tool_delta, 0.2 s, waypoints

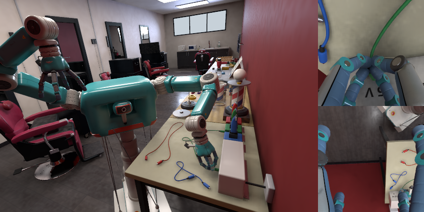R -369 135 569, 0 100 0, 95 0 31, 126, tips 0 -73 123, 72 0 123, 0 72 123, -72 0 123. L 182 537 561, 27 94 -20, -9 23 97, 8, tips 0 9 123, 7 0 122, 0 -12 123, -7 0 121. Base. Camera 574, -4 37 93, 100 9 0

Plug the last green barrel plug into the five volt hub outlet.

R498502500500500500500 L486495504501498499492t500491494i485500491m500516491r510500494 B500500500
